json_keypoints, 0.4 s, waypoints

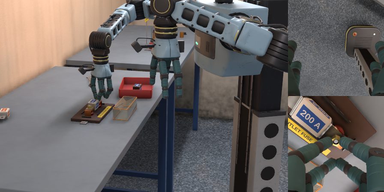R 444 -233 904, 0 -1 -100, 29 -96 1, 8, tips 19 -12 130, 19 12 130, -19 6 128, -19 -6 128. L 362 359 1106, 0 0 -100, 0 -100 0, 112, tips 19 66 131, 19 -66 131, -19 -66 131, -19 66 131. Base. Camera 713 1545 1466, -23 -93 -30, -97 24 0
{"right": {"points": [444.4, -232.4, 1024.2, 440.3, -219.7, 904.1, 448.4, -246.4, 904.3], "thumb": [18.7, -11.8, 130.2], "index": [18.6, 12.3, 130.1], "middle": [-18.6, 5.8, 128.2], "ring": [-18.6, -6.1, 128.0]}, "left": {"points": [361.8, 359.2, 1226.0, 361.6, 293.5, 1105.9, 361.6, 425.2, 1106.0], "thumb": [18.6, 66.1, 131.0], "index": [18.6, -66.1, 131.1], "middle": [-18.6, -66.1, 131.1], "ring": [-18.6, 66.1, 131.0]}, "base": [0.0, 0.0, 0.000]}

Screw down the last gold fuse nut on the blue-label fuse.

{"right": {"points": [443.2, -227.2, 1024.3, 443.1, -217.9, 904.3, 443.5, -237.9, 904.4], "thumb": [18.9, -4.2, 127.3], "index": [18.6, 1.0, 125.7], "middle": [-18.6, 0.4, 125.8], "ring": [-18.6, -0.7, 125.6]}, "left": {"points": [362.2, 359.1, 1225.7, 362.0, 293.4, 1105.7, 362.0, 425.1, 1105.8]}, "base": [0.1, 0.1, 0.000]}
